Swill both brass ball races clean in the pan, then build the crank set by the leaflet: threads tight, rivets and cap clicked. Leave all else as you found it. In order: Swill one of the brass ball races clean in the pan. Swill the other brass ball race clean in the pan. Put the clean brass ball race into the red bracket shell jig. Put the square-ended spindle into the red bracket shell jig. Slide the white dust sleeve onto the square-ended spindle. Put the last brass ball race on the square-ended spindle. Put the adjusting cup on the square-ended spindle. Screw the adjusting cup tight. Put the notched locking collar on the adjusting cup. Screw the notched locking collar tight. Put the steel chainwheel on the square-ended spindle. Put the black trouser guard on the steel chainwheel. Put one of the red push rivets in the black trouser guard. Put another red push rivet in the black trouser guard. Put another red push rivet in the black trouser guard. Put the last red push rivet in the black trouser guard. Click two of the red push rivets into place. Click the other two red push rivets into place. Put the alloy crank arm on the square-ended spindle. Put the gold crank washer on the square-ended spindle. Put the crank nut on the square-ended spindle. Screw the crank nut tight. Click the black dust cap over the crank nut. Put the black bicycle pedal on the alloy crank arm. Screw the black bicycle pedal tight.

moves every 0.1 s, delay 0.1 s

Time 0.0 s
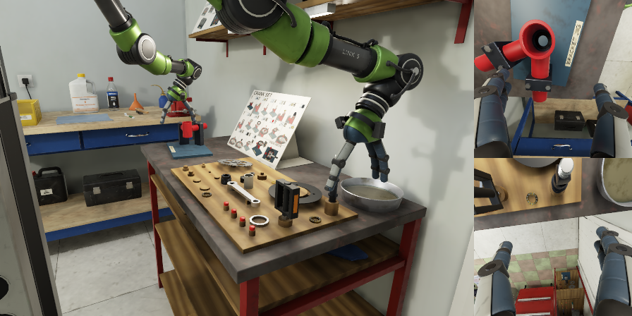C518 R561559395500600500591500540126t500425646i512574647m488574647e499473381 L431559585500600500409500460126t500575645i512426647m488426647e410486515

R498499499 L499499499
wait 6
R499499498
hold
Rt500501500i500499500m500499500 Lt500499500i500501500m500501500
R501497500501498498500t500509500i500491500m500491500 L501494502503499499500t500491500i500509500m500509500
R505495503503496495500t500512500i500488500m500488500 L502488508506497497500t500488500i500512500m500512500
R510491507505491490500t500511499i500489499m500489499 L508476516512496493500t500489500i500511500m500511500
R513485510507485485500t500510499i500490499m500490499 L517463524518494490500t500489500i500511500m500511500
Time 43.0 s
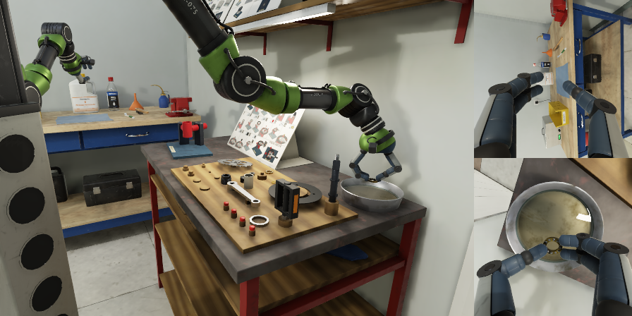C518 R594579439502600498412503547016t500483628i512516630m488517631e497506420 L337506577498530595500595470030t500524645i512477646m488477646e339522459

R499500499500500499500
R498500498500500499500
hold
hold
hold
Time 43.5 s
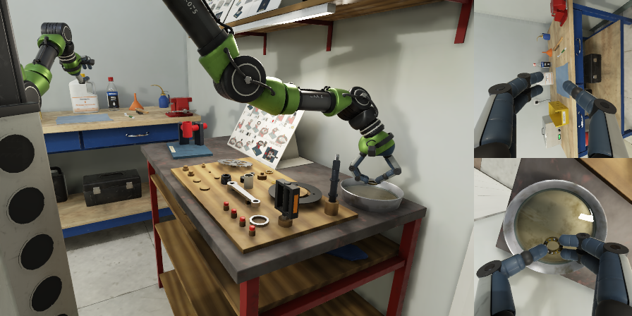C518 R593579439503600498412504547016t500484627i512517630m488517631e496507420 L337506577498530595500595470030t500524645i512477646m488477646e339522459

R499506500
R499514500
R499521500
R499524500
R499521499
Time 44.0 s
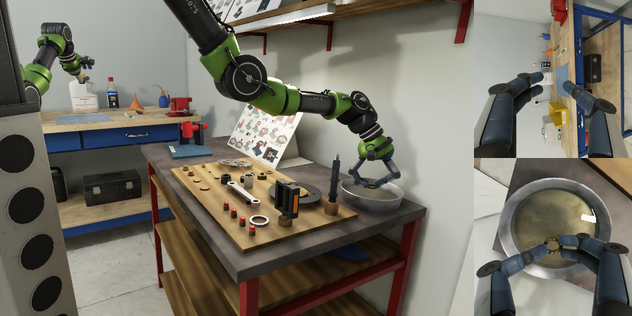C518 R593584439503600498412504547016t500484627i512517630m488517631e498505420 L336506577498530595500595470030t500524645i512477646m488477646e339522459

R498517498
R495511494
R493505489t500505498m500494497
R496502486
R503500488
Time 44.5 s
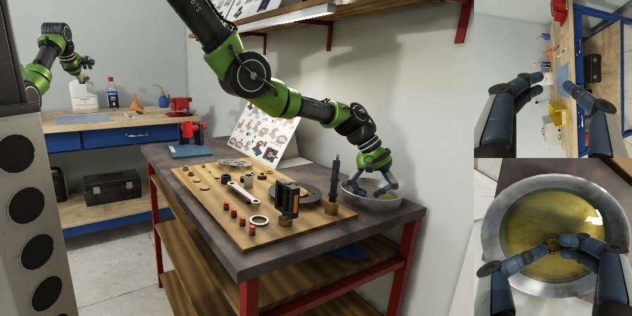C518 R592590437504600498412504547016t500484628i512517630m488517631e498506419 L337506577498530595500595470030t500524645i512477646m488477646e339522459

R512499505
R517499522
R510499531
R499498527
R486498508
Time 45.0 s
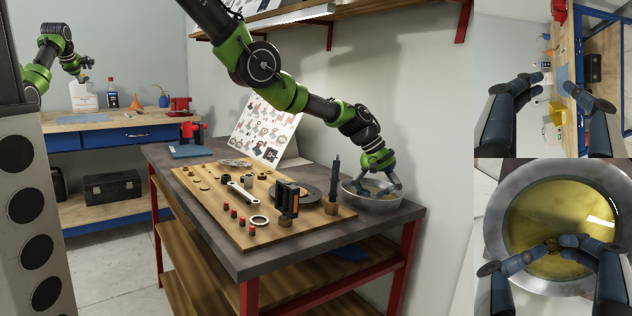C518 R597591442503600498412504547016t500483628i512516630m488517631e507496425 L337506577498530595500595470030t500524645i512477646m488477646e339522459

R477498489
R477498471
R484498465
R498498473
R512499489
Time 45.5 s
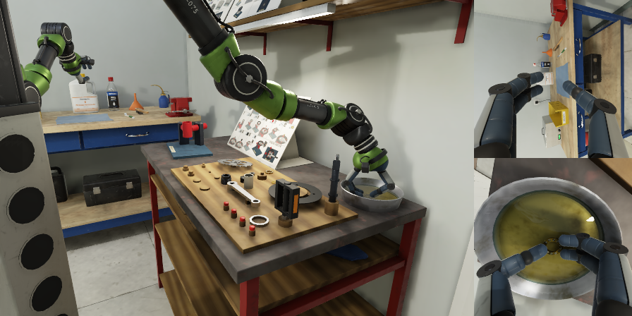C518 R590590436504600499412504547016t500483628i512516630m488517631e495508418 L336506577498530595500595470030t500524645i512477646m488477646e339522458

R521500511
R522499527
R511499532
R499497527
R485498508
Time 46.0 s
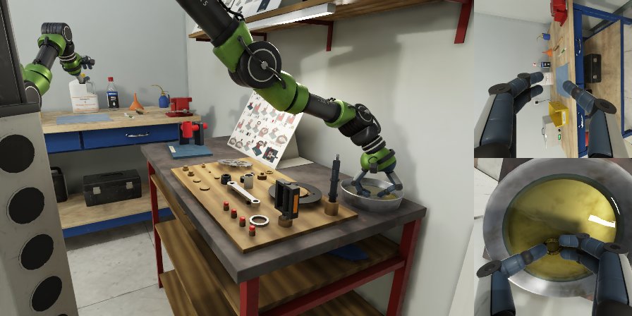C518 R597591442503600498412504547016t500483628i512516630m488517631e507496425 L337506577498530595500595470030t500524645i512477646m488477646e339522459

R477498489
R477498472
R484498465
R498498474
R511500488
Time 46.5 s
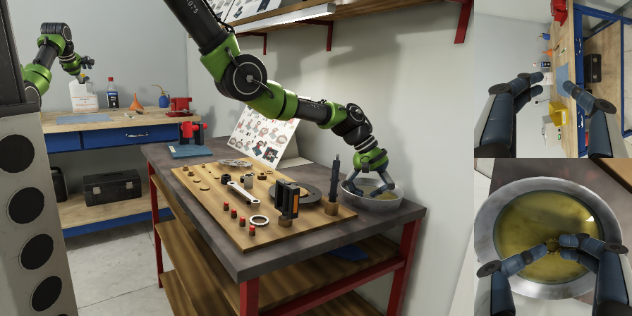C518 R590590436504600499412504547016t500483628i512516630m488517631e495508418 L336506577498530595500595470030t500524645i512477646m488477646e339522458

R521499511
R522499527
R512498533
R499498528
R485498508
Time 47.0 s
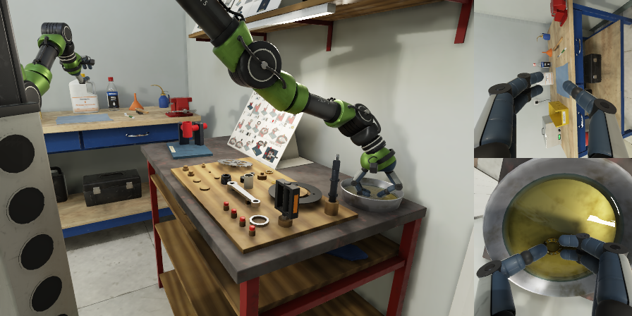C518 R597591442503600498412504547016t500483628i512516630m488517631e507496425 L337506577498530595500595470030t500524645i512477646m488477646e339522459

R477498489
R477498471
R484498464
R498498473
R511499488
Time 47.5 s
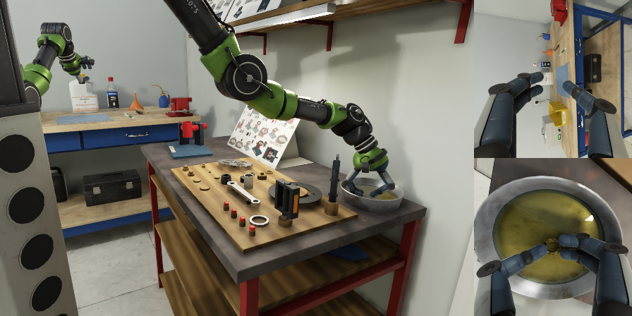C518 R590590436504600499412504547016t500483628i512516630m488517631e495508418 L336506577498530595500595470030t500524645i512477646m488477646e339522458

R520500511
R521499527
R512498533
R500497527
R488498507
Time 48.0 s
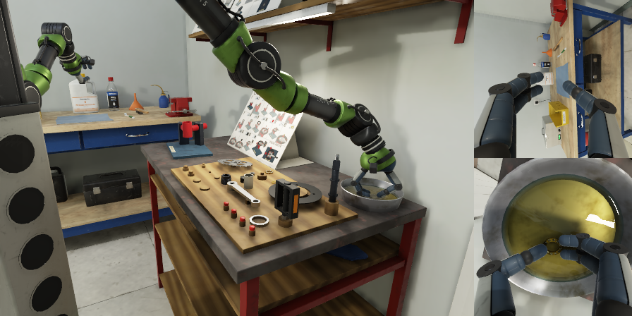C518 R597591442503600498412504547016t500483628i512516630m488517631e507496425 L337506577498530595500595470030t500524645i512477646m488477646e339522459

R482498488
R486499481
R495498485
R501498493
hold
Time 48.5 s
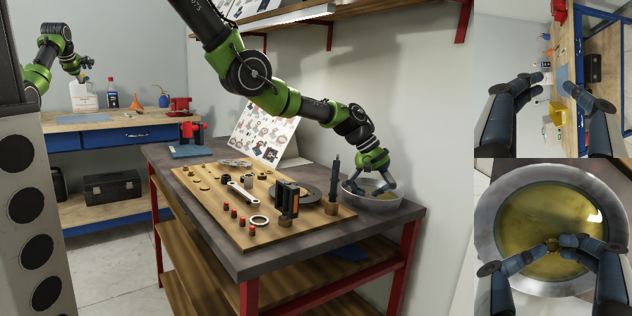C518 R593591440504600499412504547016t500483628i512516630m488517631e500503421 L336506577498530595500595470030t500524645i512477646m488477646e339522458

hold
R499499499
hold
hold
hold
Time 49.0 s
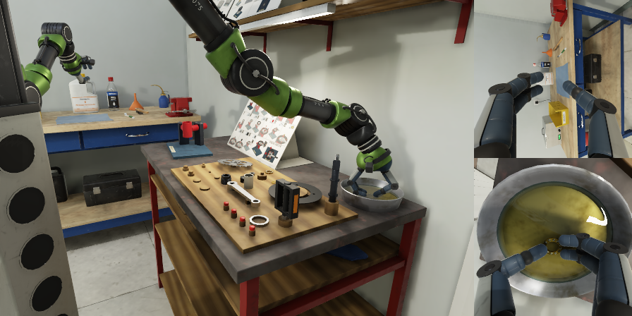C518 R594591439504600498412504547016t500483628i512516630m488517631e500503421 L337506577498530595500595470030t500524645i512477646m488477646e339522459

hold
R498499500
hold
hold
hold
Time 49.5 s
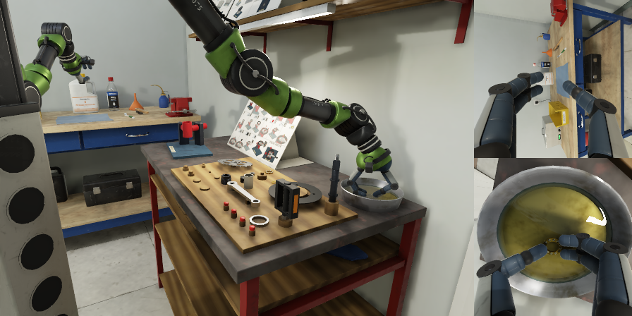C518 R593591439504600498412504547016t500483628i512516630m488517631e500503421 L337506577498530595500595470030t500524645i512477646m488477646e339522459

R495498494
R492498488
R496498485
R503498488
R513498504
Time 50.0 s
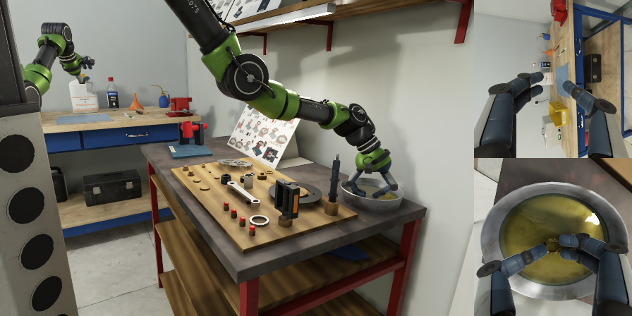C518 R592591436504600499412504547016t500483628i512516630m488517631e498506419 L336506577498530595500595470030t500524645i512477646m488477646e339522459

R517499521
R510499531
R499499528
R485499509
R477498489
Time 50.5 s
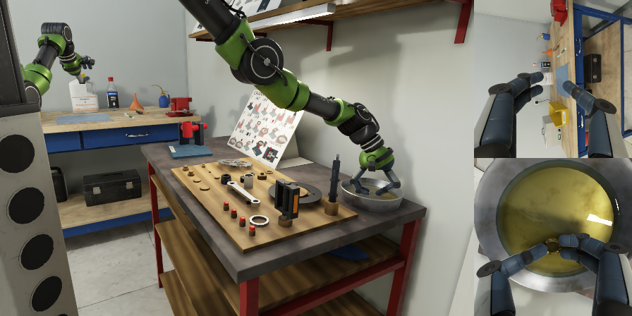C518 R596591444503600498412504547016t500483628i512516630m488517631e505498425 L337506577498530595500595470030t500524645i512477646m488477646e339522459

R477498471
R484497464
R498498473
R512499488
R521500512
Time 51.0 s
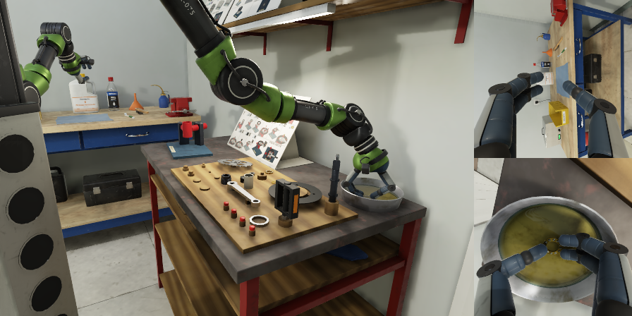C518 R590590435504600499412504547016t500483628i512516630m488517631e496507418 L336506577498530595500595470030t500524645i512477646m488477646e339522459

R522500527
R512499533
R499498527
R485497508
R476498489
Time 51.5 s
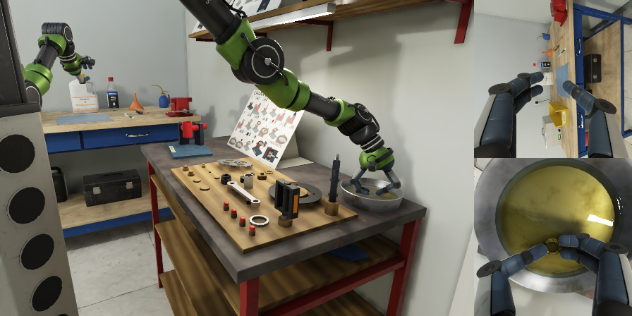C518 R596591444503600498412504547016t500483628i512516630m488517631e505498425 L337506577498530595500595470030t500524645i512477646m488477646e339522459

R477498471
R484498465
R499498473
R511499489
R520499511
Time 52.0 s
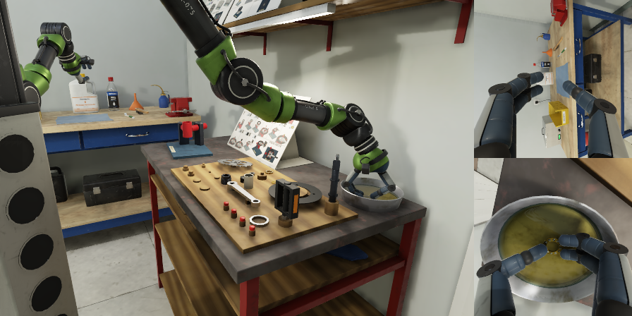C518 R590590435504600499412504547016t500483628i512516630m488517631e496507418 L336506577498530595500595470030t500524645i512477646m488477646e339522459

R521500527
R512499532
R499498527
R485498508
R477498489
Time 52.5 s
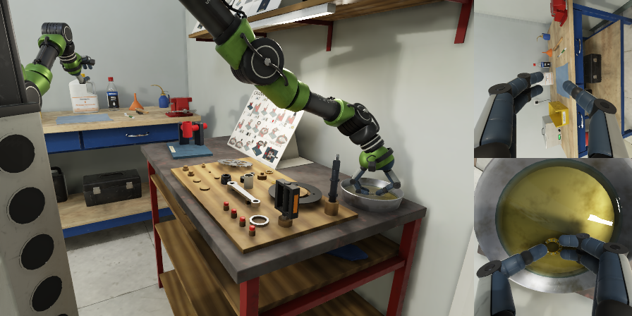C518 R596591444503600498412504547016t500483628i512516630m488517631e505498425 L337506577498530595500595470030t500524645i512477646m488477646e339522459

R477498472
R484498465
R498498473
R512499488
R521499511
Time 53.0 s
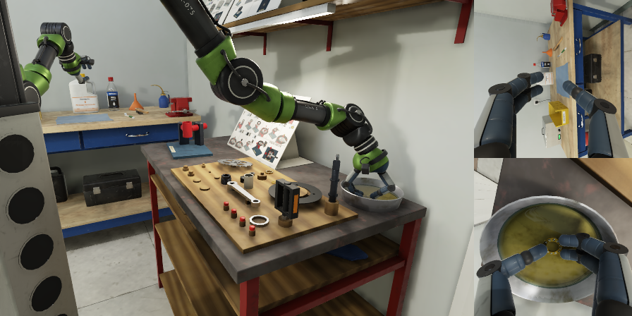C518 R590590435504600499412504547016t500483628i512516630m488517631e496507418 L336506577498530595500595470030t500524645i512477646m488477646e339522459

R522499527
R512499533
R499498528
R485498508
R478498489
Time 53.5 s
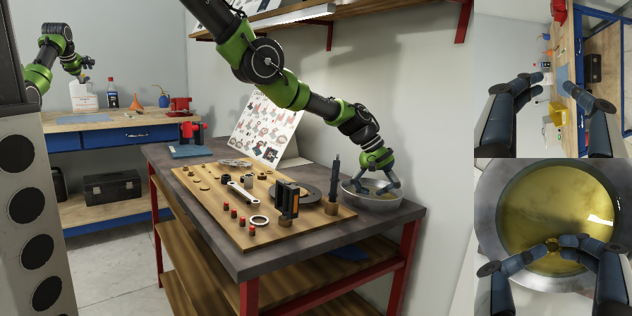C518 R596591444503600498412504547016t500483628i512516630m488517631e505498425 L337506577498530595500595470030t500524645i512477646m488477646e339522459

R482498477
R491497477
R501492488
R506486499
R506477504
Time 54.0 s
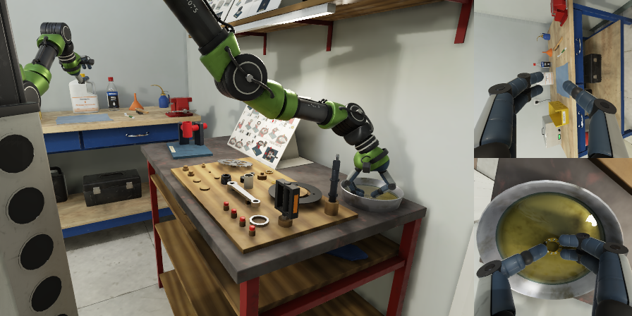C518 R592590438504600499412504547016t500483628i512516630m488517631e498505420 L336506577498530595500595470030t500524645i512477646m488477646e339522459

R503472504
R499474501
R498478499
R498486499
hold
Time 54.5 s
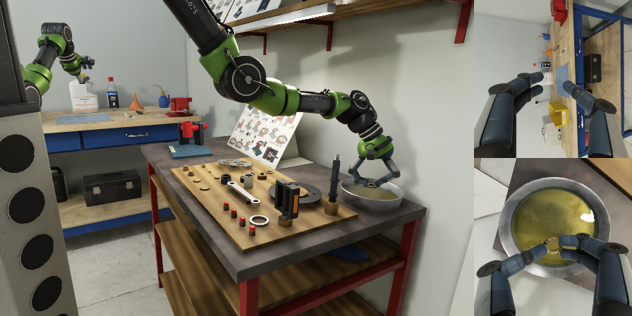C518 R593580439504600498412504547016t500483628i512516630m488517631e496507420 L336506577498530595500595470030t500524645i512477646m488477646e339522459

hold
hold
hold
hold
hold
